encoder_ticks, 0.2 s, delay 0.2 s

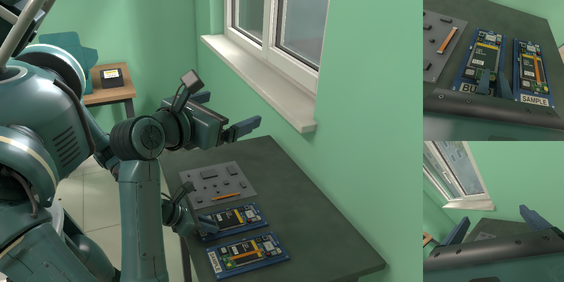R joints 41 35 -13 143 -131 74 32, 436 -111 470, 78 60 -16, 59 -80 -12, 110. L joints 17 16 -69 103 -30 -81 -101, 425 38 27, 79 9 -60, 11 -99 1, 17. Torso joints 448. Base. Camera 299 -669 757, 15 84 -53, 98 -20 -3
2512,2451,1897,3673,555,2891,2411,110,2246,2234,1264,3216,1711,1127,899,17,448,0,0,2048

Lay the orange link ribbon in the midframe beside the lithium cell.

2511,2451,1897,3673,555,2891,2411,110,2250,2237,1268,3233,1717,1115,888,25,448,0,0,2048
